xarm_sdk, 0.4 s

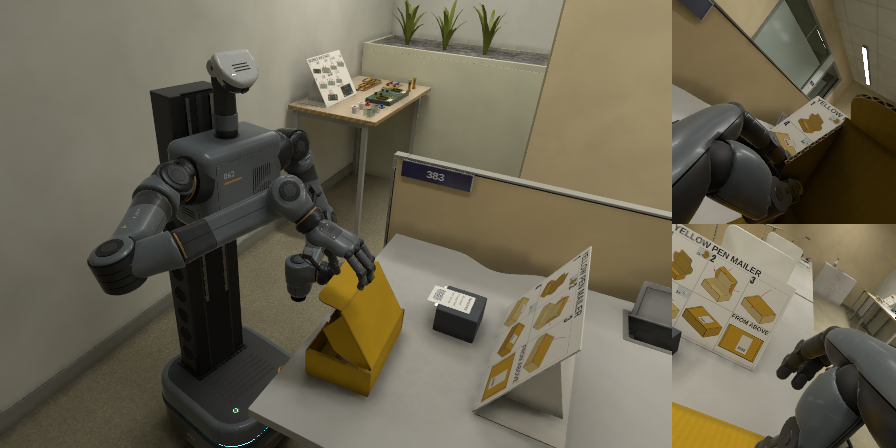R 568 -108 278, 17 20 -96, 98 10 19, 62, tips 17 7 124, 27 86 125, 6 86 124, -16 86 121. L 527 64 124, 98 -16 -13, -18 -96 -20, 0, tips 20 -39 122, 24 -56 125, 6 -53 125, -13 -50 120. Base. Camera 1045 -814 875, -52 70 -49, 78 62 5
right.set_servo_cartesian([567.6, -108.4, 278.4, 168.7, -10.3, 97.7])
right.set_gripper_position(550)
right.move_thumb(16.8, 7.2, 123.7)
right.move_index(27.1, 85.5, 125.0)
right.move_middle(5.6, 86.1, 124.3)
right.move_ring(-16.1, 86.0, 120.8)
left.set_servo_cartesian([526.8, 64.2, 124.0, -123.2, -76.4, -66.9])
left.set_gripper_position(0)
left.move_thumb(19.9, -38.7, 122.2)
left.move_index(24.3, -55.9, 125.2)
left.move_middle(5.6, -53.2, 124.9)
left.move_ring(-12.8, -49.6, 120.1)
base.move(0.0, 0.0, 0.0)

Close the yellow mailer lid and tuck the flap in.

right.set_servo_cartesian([561.0, -72.3, 262.3, 176.1, -0.5, 104.0])
right.set_gripper_position(551)
right.move_thumb(16.9, 7.7, 123.6)
right.move_index(27.6, 85.6, 125.0)
right.move_middle(5.6, 86.2, 124.3)
right.move_ring(-15.8, 85.3, 120.8)
left.set_servo_cartesian([529.0, 64.1, 119.5, -125.6, -75.9, -65.0])
left.move_thumb(20.3, -51.7, 117.2)
left.move_index(23.3, -44.1, 120.6)
left.move_middle(5.6, -48.3, 122.7)
left.move_ring(-12.9, -49.5, 120.1)
